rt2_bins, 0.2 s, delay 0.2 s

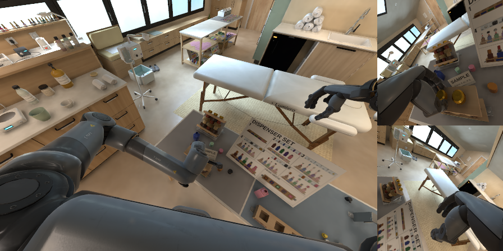R 521 -388 1317, 0 0 -100, 100 9 0, 40, tips 16 19 124, 26 75 124, 6 75 125, -13 40 67. L 405 4 1028, 1 -1 -100, -100 -7 0, 26, tips 17 -27 123, 26 -70 124, 6 -70 123, -13 -40 65. Base. Camera 123 13 1650, 60 10 -79, 17 -99 0

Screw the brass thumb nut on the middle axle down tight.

0 128 128 128 128 128 128 148 128 128 128 128 128 128 128 128 128 128 128 128 128 128 128 128 128 128 164 128 129 128 128 128 128 128 128 128 128 128 128 128 128 128
